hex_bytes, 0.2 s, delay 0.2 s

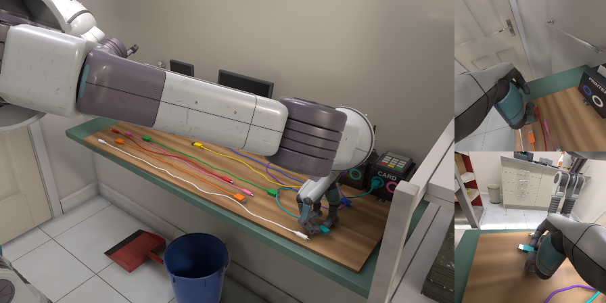R 237 718 817, 13 94 -31, -92 -1 -40, 1, tips 23 42 132, 28 73 135, 9 54 80. L -406 581 1346, 15 96 24, 83 2 -56, 11, tips 24 -36 133, 26 -81 135, 8 -54 93. Base. Camera 730, 0 51 86, 100 0 0

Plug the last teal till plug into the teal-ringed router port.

8287FD77D81C8007B0FFF800800800800800800800800800800800800800800800E83800800800800800800800800800800800800
